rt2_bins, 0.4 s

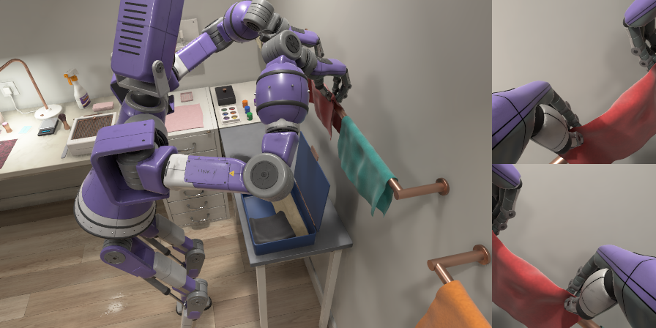R 561 -81 1273, 27 4 -96, 95 16 27, 0, tips 16 39 124, 21 54 126, 4 54 125, -12 51 121. L 557 88 1274, 27 -4 -96, -95 15 -28, 0, tips 16 -41 124, 21 -55 125, 4 -52 125, -12 -53 121. Base. Camera 231 -859 1757, 8 75 -65, 99 -16 -6

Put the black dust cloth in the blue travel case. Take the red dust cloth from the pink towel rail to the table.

0 120 127 143 128 128 128 255 128 128 128 128 128 128 128 127 128 128 128 128 121 129 143 128 128 128 255 128 128 128 128 128 128 128 129 128 128 128 128 128 128 128
